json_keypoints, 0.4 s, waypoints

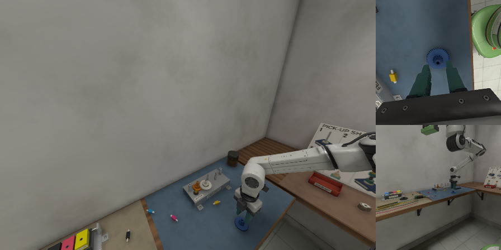R 487 -324 944, 0 0 -100, -90 43 0, 33. Base. Camera 493 117 1525, 51 -78 -37, -84 -55 0
{"arm": {"points": [487.8, -323.7, 1063.7, 511.1, -335.1, 943.6, 463.7, -312.4, 943.8]}, "base": [0.0, 0.0, 0.000]}

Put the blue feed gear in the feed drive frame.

{"arm": {"points": [487.5, -325.0, 1029.4, 510.9, -336.3, 909.3, 463.5, -313.7, 909.5]}}
